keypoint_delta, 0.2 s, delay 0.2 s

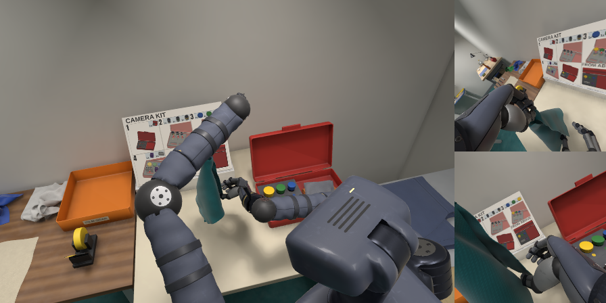R -72 781 711, -83 47 30, 34 0 94, 31, tips 15 24 124, 21 70 125, 4 69 125, -13 70 121, -27 72 109. L -105 594 693, -3 100 0, 95 3 -31, 0, tips 16 -47 121, 22 -58 126, 3 -55 124, -13 -52 122, -28 -53 109. Base. Camera 977, -4 64 76, 100 7 0

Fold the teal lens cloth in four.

R499500497502501507498500494t500504500i500496500m500496500r500495500l500495500 L500500500t504476486i498519492m501507497r500499500l500500500 B500500500
